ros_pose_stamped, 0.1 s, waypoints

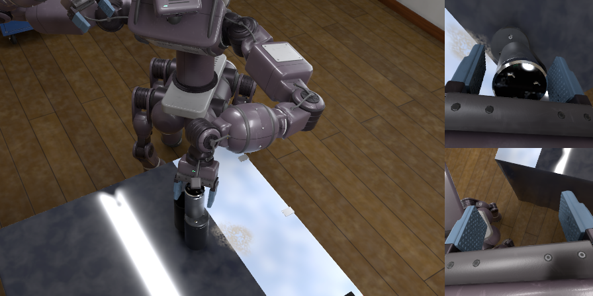R 469 -181 390, 26 77 -58, 94 -33 -1, 94. L 880 239 191, 38 -1 -93, -1 -100 0, 78. Camera 1613 441 1171, -68 -13 -72, -24 97 5
right_pose: {position: {x: 0.4694, y: -0.1806, z: 0.3898}, orientation: {x: -0.727, y: -0.511, z: -0.370, w: 0.270}}
right_gripper: {position: 0.0940}
left_pose: {position: {x: 0.8798, y: 0.2394, z: 0.1910}, orientation: {x: 0.981, y: -0.006, z: 0.192, w: 0.002}}
left_gripper: {position: 0.0776}

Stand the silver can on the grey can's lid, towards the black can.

right_pose: {position: {x: 0.4695, y: -0.1799, z: 0.3896}, orientation: {x: -0.727, y: -0.511, z: -0.370, w: 0.270}}
left_pose: {position: {x: 0.8798, y: 0.2397, z: 0.1909}, orientation: {x: 0.981, y: -0.006, z: 0.192, w: 0.002}}
